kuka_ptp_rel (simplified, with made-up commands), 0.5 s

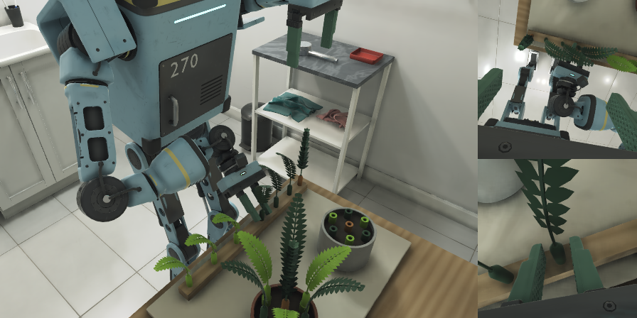R joints 40 29 -78 120 -17 -95 85, 398 -115 56, 79 -14 -60, -17 -99 0, 27. L joints 115 1 -68 72 99 -115 75, 431 -28 455, 0 0 -100, 0 -100 0, 110. Torso joints 508. Base. Camera 770 -639 730, -51 60 -62, 76 65 0

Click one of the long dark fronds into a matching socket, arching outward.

R: PTP_REL {A1 -0.01, A2 -0.08, A3 0.06, A4 -0.05, A5 0.01, A6 -0.10, A7 0.04}
R: GRIP(6.7)
L: PTP_REL {A1 -0.01, A2 0.01, A3 -0.01, A4 -0.04, A5 -0.01, A6 0.00, A7 -0.05}
